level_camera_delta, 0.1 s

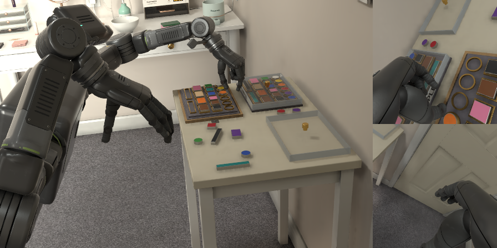R -130 421 837, 0 100 0, 100 0 2, 96, tips 15 -12 123, 21 106 124, 4 106 125, -13 107 122, -28 104 102. L 103 626 1548, 2 100 -1, -84 3 54, 16, tips 14 -25 124, 15 -69 125, 6 -43 73, -10 -41 66, -22 -39 59. Base. Camera 684, -4 44 90, 100 8 0

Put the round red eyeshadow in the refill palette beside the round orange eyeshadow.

R501500500500500500500 L543500464500498500501t500500500i500500500m500500500r500500500l500500499 B500500500
